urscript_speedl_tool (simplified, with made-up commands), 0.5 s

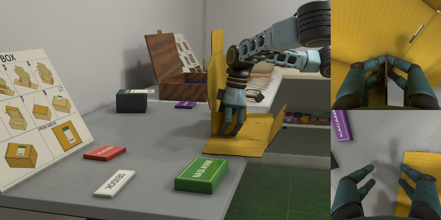R 205 298 1633, -41 91 12, 87 43 -26, 54, tips 18 -33 131, 19 37 131, -19 37 131, -19 -33 131. L 181 321 1302, -16 99 -2, 16 1 -99, 0, tips 18 8 128, 19 -6 127, -19 -5 127, -19 8 127. Base. Camera 1139, 0 19 98, 100 1 0

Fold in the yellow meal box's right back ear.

right: speedl(in_tool([0.017, 0.138, -0.082, -0.45, -0.26, 0.05]), a=5)
right: rq_move(44)
right: set_thumb([0.000, -0.024, 0.000])
right: set_index([0.000, 0.010, 0.002])
right: set_middle([0.000, 0.010, 0.002])
right: set_ring([0.000, -0.024, 0.002])
left: speedl(in_tool([0.003, -0.001, 0.007, 0.00, 0.00, 0.00]), a=5)
left: rq_move(255)
left: set_thumb([0.000, 0.000, 0.000])
left: set_index([0.000, 0.000, 0.000])
left: set_middle([0.000, 0.000, 0.000])
left: set_ring([0.000, -0.002, -0.002])
set_base([0.000, 0.000, 0.000])
